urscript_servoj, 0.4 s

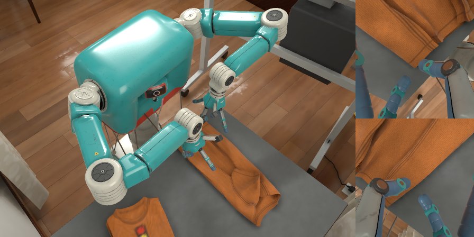R joints 94 51 -74 121 -84 76 10, 380 -85 872, 3 18 -98, -17 -97 -18, 20, tips 0 -17 123, 96 0 109, 0 16 123, -94 0 111. L joints 99 51 -82 131 -84 68 0, 316 81 847, -3 -18 -98, -17 -97 18, 19, tips 0 16 123, 93 0 112, 0 -17 123, -92 0 112. Torso joints 312. Base. Camera 703 -545 1841, -39 44 -81, 75 66 0
servoj([1.6456, 0.8900, -1.2855, 2.1074, -1.4641, 1.3329, 0.1699]) # right
rq_move(215) # right
set_thumb([0.000, -0.017, 0.123]) # right
set_index([0.096, 0.000, 0.109]) # right
set_middle([0.000, 0.016, 0.123]) # right
set_ring([-0.094, 0.000, 0.111]) # right
servoj([1.7194, 0.8829, -1.4266, 2.2804, -1.4662, 1.1948, -0.0061]) # left
rq_move(216) # left
set_thumb([0.000, 0.016, 0.123]) # left
set_index([0.093, 0.000, 0.112]) # left
set_middle([0.000, -0.017, 0.123]) # left
set_ring([-0.092, 0.000, 0.112]) # left
set_torso([0.312])
set_base([0.000, 0.000, 0.0000])

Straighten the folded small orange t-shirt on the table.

servoj([1.6502, 0.8477, -1.2994, 2.2865, -1.5224, 1.3244, 0.3949]) # right
set_thumb([0.000, -0.016, 0.123]) # right
set_middle([0.000, 0.017, 0.123]) # right
set_ring([-0.095, 0.000, 0.109]) # right
servoj([1.6990, 0.8742, -1.4432, 2.2809, -1.5013, 1.1846, 0.0005]) # left
rq_move(215) # left
set_index([0.095, 0.000, 0.109]) # left
set_ring([-0.095, 0.000, 0.109]) # left
set_base([0.000, 0.000, 0.0001])
